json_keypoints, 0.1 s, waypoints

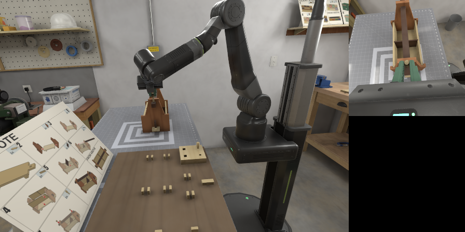R 560 -37 224, 0 -67 -74, -100 -1 1, 13. Base. Camera 479 835 453, -2 -93 -38, -100 4 -5
{"arm": {"points": [560.2, 42.9, 313.3, 576.6, -37.1, 223.8, 544.0, -37.5, 224.2]}, "base": [0.0, 0.0, 0.000]}

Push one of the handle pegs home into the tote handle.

{"arm": {"points": [560.1, 42.9, 305.3, 570.4, -37.1, 215.9, 550.2, -37.4, 216.1]}, "base": [0.2, 0.0, 0.001]}
